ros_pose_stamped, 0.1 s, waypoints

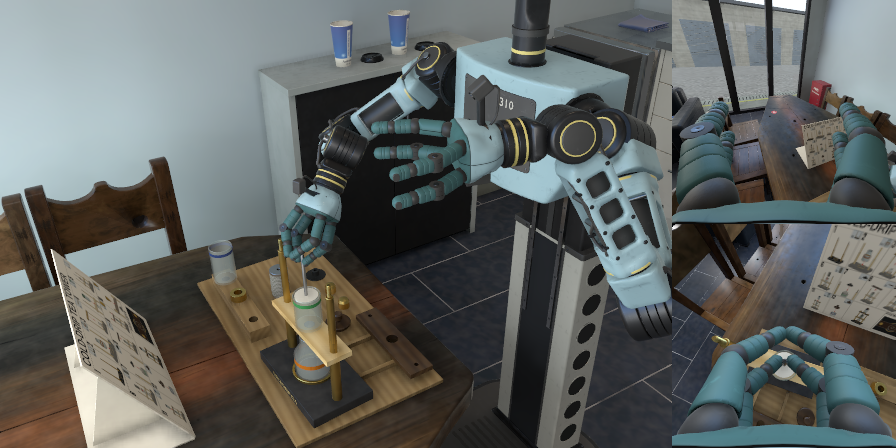R 525 -51 330, 63 26 -73, 38 -93 0, 0, tips 18 -4 130, 19 9 130, -19 10 132, -19 -9 132. L 518 271 645, 93 -37 -7, -37 -93 2, 112, tips 19 66 131, 19 -66 131, -19 -66 131, -19 66 131. Base. Camera 900 886 992, -38 -77 -51, -88 47 -6
right_pose: {position: {x: 0.5251, y: -0.0511, z: 0.3302}, orientation: {x: -0.912, y: -0.179, z: -0.362, w: 0.070}}
right_gripper: {position: 0.0000}
right_thumb: {thumb_x: 0.0185, thumb_y: -0.0044, thumb_z: 0.1304}
right_index: {index_x: 0.0186, index_y: 0.0087, index_z: 0.1304}
right_middle: {middle_x: -0.0186, middle_y: 0.0102, middle_z: 0.1317}
right_ring: {ring_x: -0.0186, ring_y: -0.0089, ring_z: 0.1316}
left_pose: {position: {x: 0.5178, y: 0.2709, z: 0.6451}, orientation: {x: 0.720, y: -0.129, z: 0.668, w: 0.137}}
left_gripper: {position: 0.1117}
left_thumb: {thumb_x: 0.0186, thumb_y: 0.0661, thumb_z: 0.1310}
left_index: {index_x: 0.0186, index_y: -0.0661, index_z: 0.1310}
left_middle: {middle_x: -0.0186, middle_y: -0.0661, middle_z: 0.1310}
left_ring: {ring_x: -0.0186, ring_y: 0.0661, ring_z: 0.1310}
base: {forward: 0.0000, left: 0.0000, turn_left: 0.000}

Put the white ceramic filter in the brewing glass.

right_pose: {position: {x: 0.5254, y: -0.0511, z: 0.2968}, orientation: {x: -0.912, y: -0.179, z: -0.362, w: 0.070}}
right_thumb: {thumb_x: 0.0185, thumb_y: -0.0016, thumb_z: 0.1291}
right_index: {index_x: 0.0186, index_y: 0.0056, index_z: 0.1293}
right_middle: {middle_x: -0.0186, middle_y: 0.0035, middle_z: 0.1294}
right_ring: {ring_x: -0.0186, ring_y: -0.0029, ring_z: 0.1295}
left_pose: {position: {x: 0.5179, y: 0.2713, z: 0.6449}, orientation: {x: 0.719, y: -0.134, z: 0.667, w: 0.142}}
left_index: {index_x: 0.0186, index_y: -0.0662, index_z: 0.1310}
left_middle: {middle_x: -0.0186, middle_y: -0.0662, middle_z: 0.1310}
base: {forward: 0.0003, left: 0.0005, turn_left: 0.000}
